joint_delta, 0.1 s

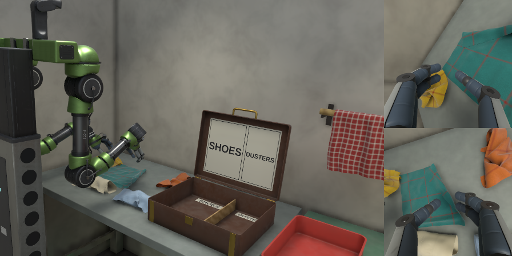R joints 4 -10 129 51 -90 92, 476 -136 939, 47 16 -87, 0 -98 -19, 27, tips 0 -22 145, 12 21 147, -12 22 146. L joints -9 -12 128 24 -97 32, 495 101 921, 78 -17 -60, -59 -50 -63, 27, tips 0 22 145, 12 -21 147, -12 -21 146. Torso joints 617. Base. Camera -783 -1378 1532, 80 56 -23, 58 -81 5

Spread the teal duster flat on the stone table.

R462512511450507514499t500500500i500500500m500500500 L488517503527507638499t500500500i500499500m500499500 B500500500
